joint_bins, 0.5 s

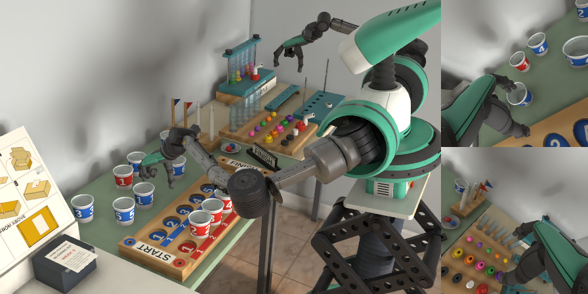R joints 52 93 -29 110 84 -66 20, 491 -422 309, 6 -1 -100, 100 0 6, 82, tips 15 -1 124, 24 95 125, 6 95 126, -10 41 66, -22 39 60. L joints 66 50 -61 88 49 -62 38, 630 259 111, 0 0 -100, -100 0 0, 82, tips 15 2 125, 24 -95 125, 6 -95 125, -10 -40 66, -21 -40 59. Torso joints 239. Base. Camera -199 1362 998, 42 -77 -49, -87 -49 2

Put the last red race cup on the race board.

128 128 128 128 128 128 128 218 128 128 128 128 128 128 128 128 128 128 128 128 128 128 128 146 94 132 52 142 141 83 218 128 128 128 128 128 128 128 128 128 128 128 128 128 128 128 128 128 128 128
